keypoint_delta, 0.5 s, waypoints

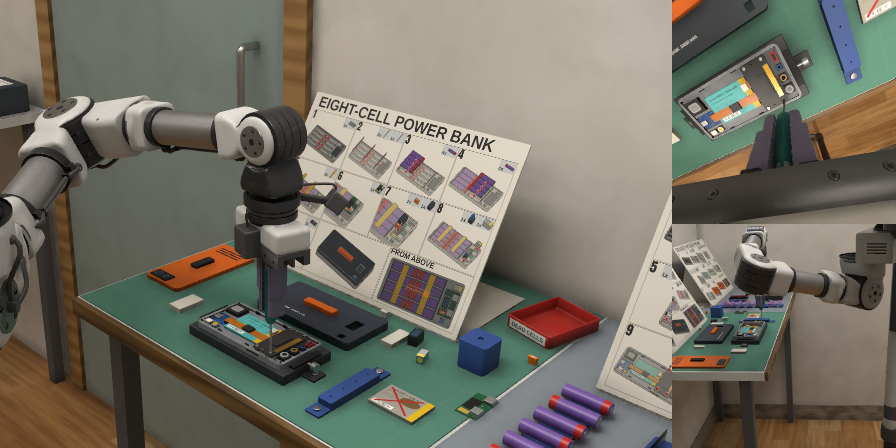R -66 514 976, 0 100 0, 54 0 -84, 14. Base. Camera 1466, 1 38 92, 100 -3 0

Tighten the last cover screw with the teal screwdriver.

R500495499517501493484501510 B499500500
